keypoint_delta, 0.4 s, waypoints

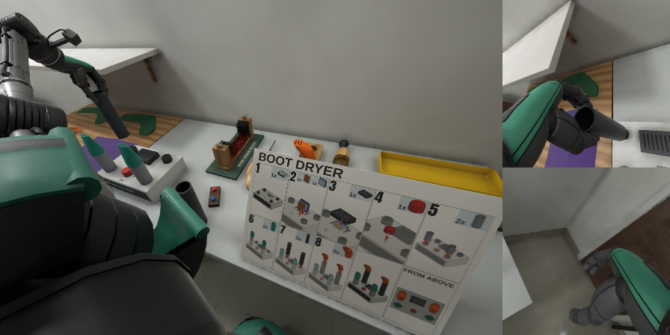R 549 300 -105, -1 100 0, 99 1 16, 68, tips 15 5 124, 23 88 126, 6 88 125, -10 40 66, -21 39 60. L -532 221 634, 1 100 -1, 9 -1 -100, 36, tips 15 -20 124, 24 -71 125, 6 -71 125, -10 -43 56, -22 -42 51. Base. Head 46 38. Camera 534, -7 68 73, 100 10 0

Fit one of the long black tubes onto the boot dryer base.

R500500500t500500500i500500500r500500500l500500500 L491539504500499516501499487t503469491i498516496m501515494r500501500l500500500 B500500500 E499500
